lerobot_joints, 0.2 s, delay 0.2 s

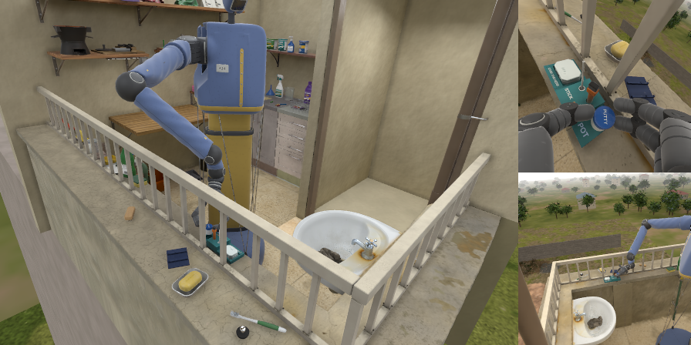R joints 81 23 -127 98 -42 -59 -118, 834 -118 888, 71 -13 -69, 3 -98 21, 26, tips 0 -26 159, 15 22 160, -15 24 160. Torso joints 934. Base. Camera 1935 -68 1693, -89 12 -43, 11 99 5
{"j1.pos": 81.2, "j2.pos": 22.6, "j3.pos": -127.1, "j4.pos": 98.2, "j5.pos": -42.5, "j6.pos": -59.2, "j7.pos": -118.4, "grip.pos": 17, "thumb_x.pos": 0.0, "thumb_y.pos": -25.9, "thumb_z.pos": 159.0, "index_x.pos": 15.2, "index_y.pos": 22.1, "index_z.pos": 159.5, "middle_x.pos": -15.2, "middle_y.pos": 23.6, "middle_z.pos": 160.1, "t1.pos": 934.1, "forward.pos": 0.0, "left.pos": 0.0, "turn_left.pos": 0.0}

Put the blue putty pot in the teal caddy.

{"j1.pos": 79.2, "j2.pos": 23.6, "j3.pos": -125.3, "j4.pos": 96.9, "j5.pos": -39.7, "j6.pos": -59.7, "j7.pos": -122.9, "grip.pos": 16, "thumb_x.pos": 0.0, "thumb_y.pos": -23.9, "thumb_z.pos": 158.0, "index_x.pos": 15.2, "index_y.pos": 21.9, "index_z.pos": 159.7, "middle_x.pos": -15.2, "middle_y.pos": 21.6, "middle_z.pos": 160.1, "t1.pos": 934.0, "forward.pos": -0.1, "left.pos": -0.1, "turn_left.pos": 0.0}
